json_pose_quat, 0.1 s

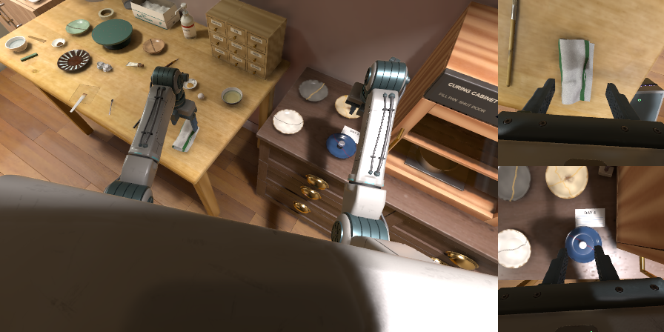R 668 -218 925, 33 -10 -94, -29 -96 0, 38. L 598 354 801, 0 0 -100, -14 -99 0, 73. Camera 117 14 1520, 45 10 -89, 21 -98 0
{"right": {"position": [0.668, -0.218, 0.925], "rotation": [0.027, 0.974, -0.146, 0.171], "gripper": 0.038}, "left": {"position": [0.598, 0.354, 0.801], "rotation": [0.001, -0.998, 0.070, -0.001], "gripper": 0.073}}

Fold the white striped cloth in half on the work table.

{"left": {"position": [0.600, 0.358, 0.836], "rotation": [0.001, -0.998, 0.070, 0.000], "gripper": 0.102}}
